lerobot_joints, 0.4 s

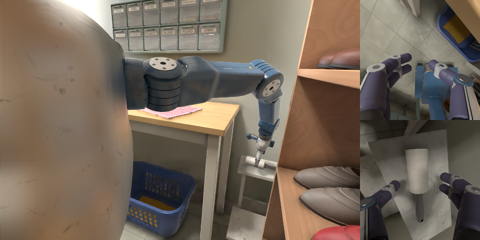R joints 119 77 57 -24 -27 -13, 398 -777 568, 32 -18 -93, 64 -69 35, 74, tips 0 -46 146, 12 45 147, -12 45 146. L joints 125 0 66 0 -58 90, 658 225 752, 0 0 -100, 0 -100 0, 31, tips 0 25 146, 12 -23 147, -12 -23 147. Torso joints 517. Camera -317 -176 1019, 93 -22 -29, -22 -98 2
{"right_j1.pos": 119.0, "right_j2.pos": 77.1, "right_j3.pos": 56.6, "right_j4.pos": -24.2, "right_j5.pos": -27.1, "right_j6.pos": -12.6, "right_grip.pos": 59, "right_thumb_x.pos": 0.0, "right_thumb_y.pos": -46.4, "right_thumb_z.pos": 145.6, "right_index_x.pos": 11.5, "right_index_y.pos": 44.8, "right_index_z.pos": 146.6, "right_middle_x.pos": -11.5, "right_middle_y.pos": 44.8, "right_middle_z.pos": 146.3, "left_j1.pos": 124.6, "left_j2.pos": 0.1, "left_j3.pos": 65.9, "left_j4.pos": 0.0, "left_j5.pos": -57.9, "left_j6.pos": 89.9, "left_grip.pos": 24, "left_thumb_x.pos": 0.0, "left_thumb_y.pos": 24.6, "left_thumb_z.pos": 145.7, "left_index_x.pos": 11.5, "left_index_y.pos": -23.3, "left_index_z.pos": 146.7, "left_middle_x.pos": -11.5, "left_middle_y.pos": -23.3, "left_middle_z.pos": 146.7, "t1.pos": 517.2}

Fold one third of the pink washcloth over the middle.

{"right_j1.pos": 119.4, "right_j2.pos": 77.3, "right_j3.pos": 56.5, "right_j4.pos": -24.9, "right_j5.pos": -27.3, "right_j6.pos": -12.3, "right_grip.pos": 59, "right_thumb_x.pos": 0.0, "right_thumb_y.pos": -46.7, "right_thumb_z.pos": 145.6, "right_index_x.pos": 11.5, "right_index_y.pos": 45.5, "right_index_z.pos": 146.6, "right_middle_x.pos": -11.5, "right_middle_y.pos": 45.4, "right_middle_z.pos": 146.2, "left_j1.pos": 124.9, "left_j2.pos": 0.1, "left_j3.pos": 66.2, "left_j4.pos": 0.0, "left_j5.pos": -57.8, "left_j6.pos": 89.9, "left_grip.pos": 25, "left_thumb_x.pos": 0.0, "left_thumb_y.pos": 24.6, "left_thumb_z.pos": 146.0, "left_index_x.pos": 11.5, "left_index_y.pos": -23.7, "left_index_z.pos": 146.8, "left_middle_x.pos": -11.5, "left_middle_y.pos": -23.7, "left_middle_z.pos": 146.8, "t1.pos": 557.3}
